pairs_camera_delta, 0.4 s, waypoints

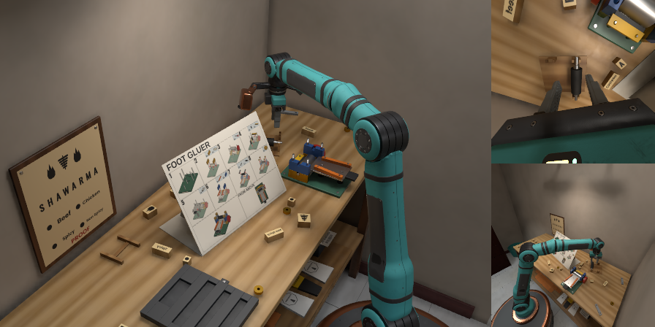R 113 -161 1907, -2 82 58, 12 57 -81, 47. Base. Camera 1110, 2 -81 -58

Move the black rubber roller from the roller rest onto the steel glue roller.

position x=-40 y=+33 z=+15 rotation rx=-0.2 ry=+9.1 rz=+7.0 | base forward=+0 left=+0 turn_left=+0.0
